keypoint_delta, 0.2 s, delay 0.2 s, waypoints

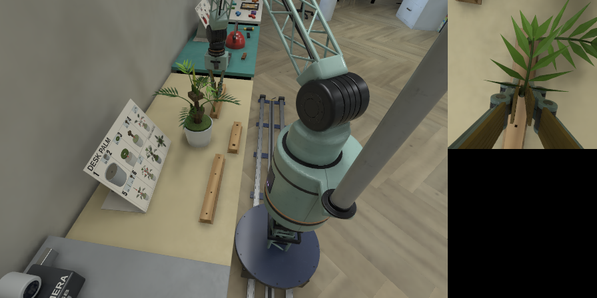R -28 759 1189, 0 100 -5, -99 1 15, 11. Base. Camera 1583, 1 72 69, 100 -2 0

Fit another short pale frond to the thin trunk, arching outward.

R529450491492500503512500493 B500500500
